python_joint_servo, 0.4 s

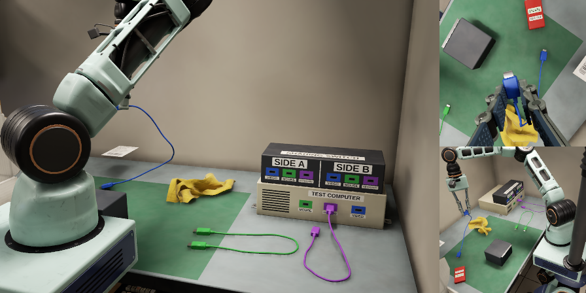R joints -146 -50 -94 84 -42 91 -90, 498 150 1104, -10 10 -99, 65 76 1, 21. Torso joints 347. Base. Camera -460 -438 1282, 91 30 -27, 31 -95 -1
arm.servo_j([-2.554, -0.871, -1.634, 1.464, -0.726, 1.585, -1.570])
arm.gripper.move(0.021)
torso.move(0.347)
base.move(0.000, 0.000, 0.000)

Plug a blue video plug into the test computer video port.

arm.servo_j([-2.025, -0.700, -1.390, 1.866, -0.547, 1.413, -1.259])
arm.gripper.move(0.000)
base.move(0.000, 0.000, 0.001)
